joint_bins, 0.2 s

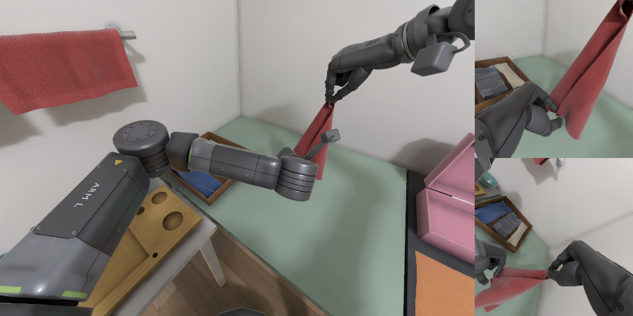R joints 116 42 -72 91 93 -67 -11, 592 -127 1110, 39 2 -92, 48 85 23, 0, tips 14 42 125, 18 51 126, 6 45 63, -10 43 56, -22 42 51. L joints 104 10 -96 104 36 -85 153, 560 -97 905, 43 -56 -71, -79 -61 0, 8, tips 15 -30 124, 15 -63 125, 6 -44 75, -10 -40 66, -21 -39 60. Torso joints 175. Base. Head 12 32. Camera 171 16 1262, 73 17 -66, 20 -98 -4

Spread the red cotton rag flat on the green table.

128 128 128 128 128 128 128 0 128 128 128 128 128 128 128 128 128 128 128 128 128 128 128 123 125 128 122 124 130 126 22 128 128 128 128 128 128 128 128 128 128 128 128 128 128 128 128 128 128 128 128 128
